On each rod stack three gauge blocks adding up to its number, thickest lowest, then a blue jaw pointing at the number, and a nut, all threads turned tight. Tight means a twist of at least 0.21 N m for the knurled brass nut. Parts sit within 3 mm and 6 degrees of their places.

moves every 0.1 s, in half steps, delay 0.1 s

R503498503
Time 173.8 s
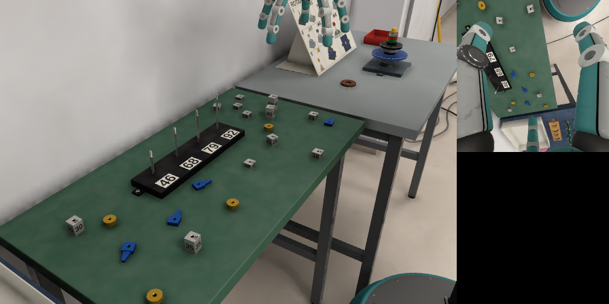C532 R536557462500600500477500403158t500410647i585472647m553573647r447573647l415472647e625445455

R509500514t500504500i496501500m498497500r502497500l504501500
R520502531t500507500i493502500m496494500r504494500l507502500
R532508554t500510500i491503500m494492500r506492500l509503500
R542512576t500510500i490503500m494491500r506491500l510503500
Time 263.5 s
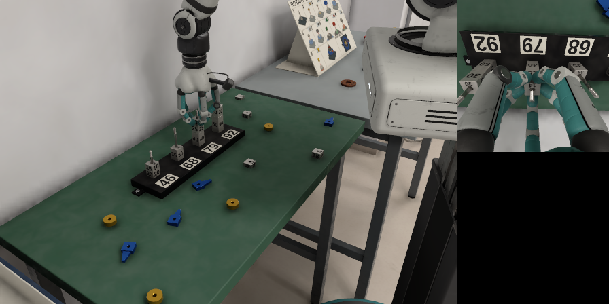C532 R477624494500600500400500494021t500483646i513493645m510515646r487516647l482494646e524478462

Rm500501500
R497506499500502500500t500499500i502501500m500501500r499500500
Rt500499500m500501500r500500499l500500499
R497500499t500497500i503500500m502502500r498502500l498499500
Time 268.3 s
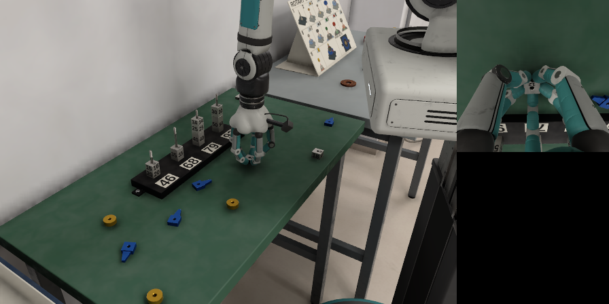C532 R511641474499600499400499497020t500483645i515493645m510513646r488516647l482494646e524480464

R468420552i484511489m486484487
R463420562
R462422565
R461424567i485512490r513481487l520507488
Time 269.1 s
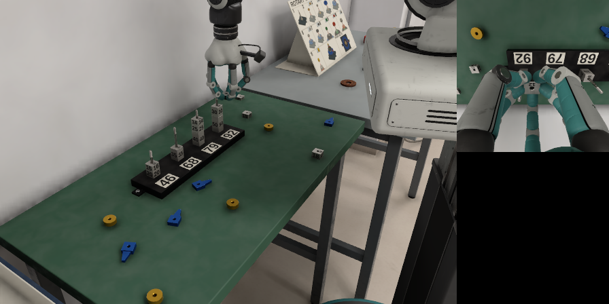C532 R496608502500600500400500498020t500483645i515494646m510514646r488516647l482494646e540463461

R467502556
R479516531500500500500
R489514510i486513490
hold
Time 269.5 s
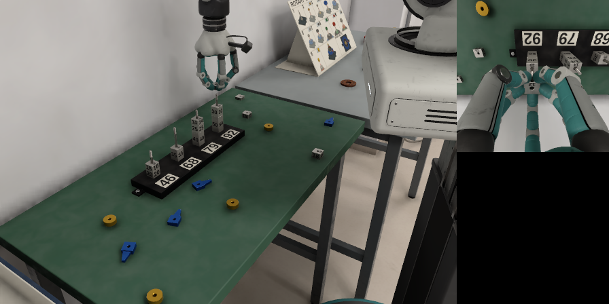C532 R490608513500600500400500498020t500483645i515494646m510514646r488516647l482494646e538468467

hold
hold
R499510496500496500500
R499518496500494500500t499511494m486484487
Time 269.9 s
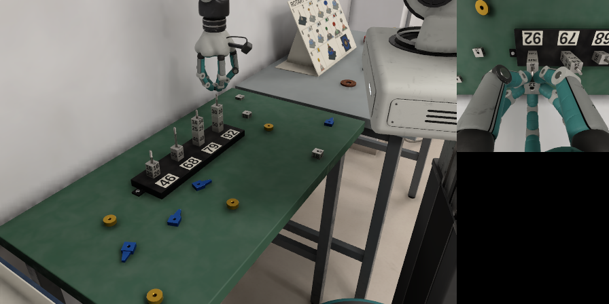C532 R490608513500600500400500497020t500483645i515494646m509514646r487516647l482494646e538468467

R499520496500496500500
R497518497502496499500
R497516499
R497512499t499511494i487513490r514480486l520508487
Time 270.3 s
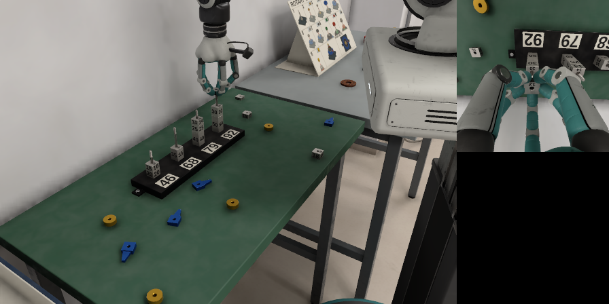C532 R490612513500600500400500494020t500483645i515494646m509514646r487516647l482494646e536470468

hold
R497504497
hold
hold
R497514499
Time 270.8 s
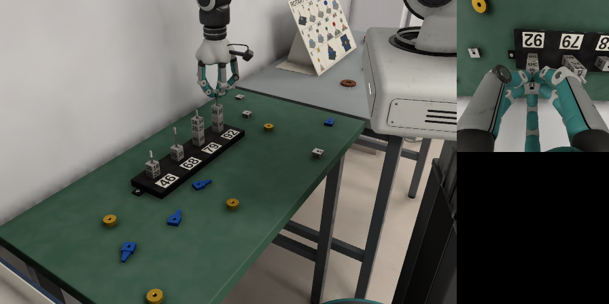C532 R490613513500600501400500494020t500483645i515495646m509514646r487516647l482494646e536471468

R497528499t499511494i488513491m486483486
R497536499
R497534499
R497526497t499510494r515480485l520509487
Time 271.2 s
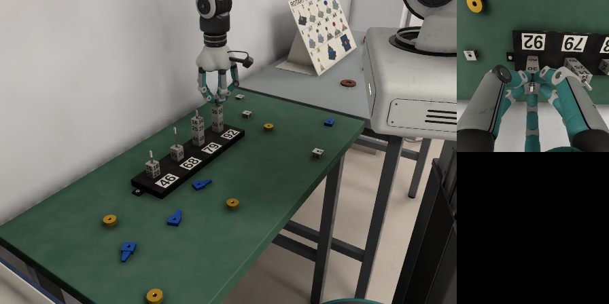C532 R490618513500600500400500494020t500483645i515495646m509514646r487516647l482494646e534473470

R497516499t499510494
R497508499t499510494
Rt499510495i488513492m487484487
hold
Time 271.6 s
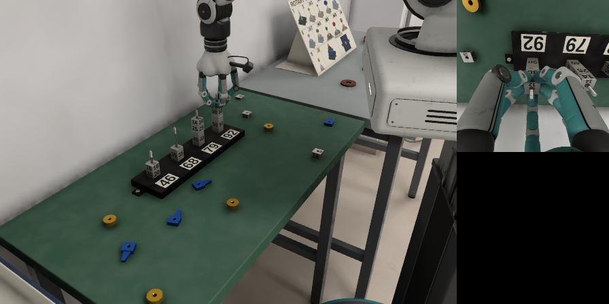C532 R490621513500600501400500494020t500483645i515495646m509514646r487516647l482494646e533475471

hold
Rt499505497i493505496m493491494r508490494l511505494
R497506497499502498500t500500499i499500500m499500500r500500501l501500500
Ri500500499m500501500r499500500l499500500
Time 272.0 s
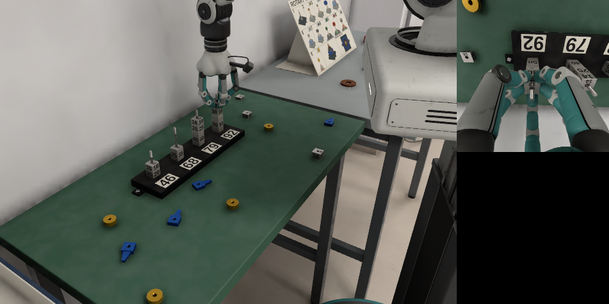C532 R490621513500600501400500494021t500482646i515494646m510514646r487516647l481494646e533475471

Rt500500499i501501500m500501500r499501500
Rt500500499i501501499l500500499
R497500499t500499500i502501500m500501499r500500499l499500499
R497482499t500495501i506500500m503504500r498503500l496499500
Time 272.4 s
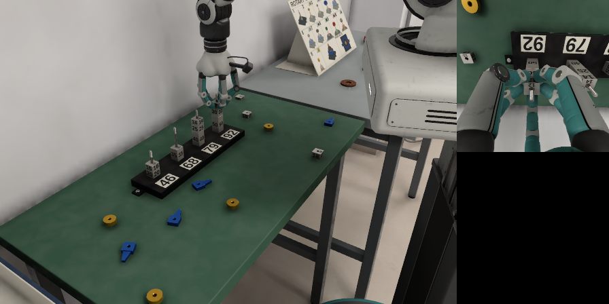C532 R490621513500600500400500494025t500481645i516493646m511515646r486518647l480493646e533476471

R498460501t500490501i512498500m507509500r496506499l492498500
R503440514t500490501
R508436535t500495501i507498501m504505501r498504500l496499501
R518466572i502499501
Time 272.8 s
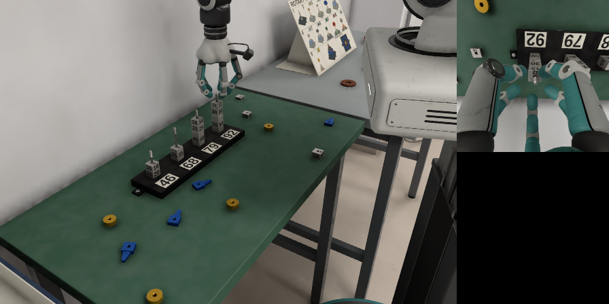C532 R491611515500600500400500494041t500471646i526492646m516523646r483523646l473491646e536471469

R527506603r501500500
R531536614
R530548613
R530552608
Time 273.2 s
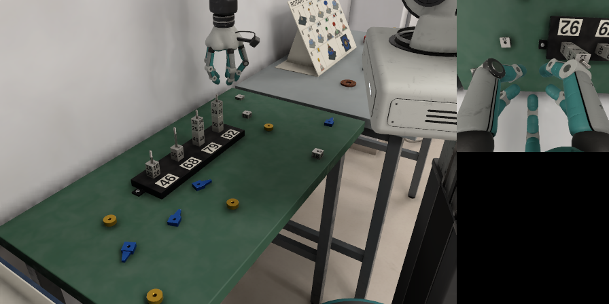C532 R497612537500600500400500495042t500471647i527491647m517524647r483523646l473491647e540475478

R530554606
R528556607
R530558606
R528562601
